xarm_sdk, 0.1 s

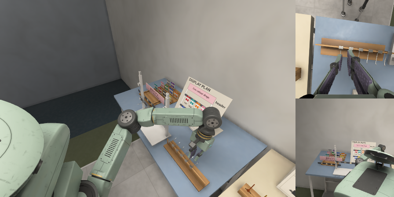R 696 156 107, -18 -7 -98, -45 89 2, 14. Base. Camera 449 -167 747, 9 80 -60, 98 -16 -7
arm.set_servo_cartesian([696.1, 156.5, 107.1, 178.8, -11.2, -153.2])
arm.set_gripper_position(99)
base.move(0.0, 0.0, 0.0)

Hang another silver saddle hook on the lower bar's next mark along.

arm.set_servo_cartesian([708.0, 145.4, 87.3, 180.2, -11.8, -159.5])
base.move(-0.1, 0.2, 0.0)
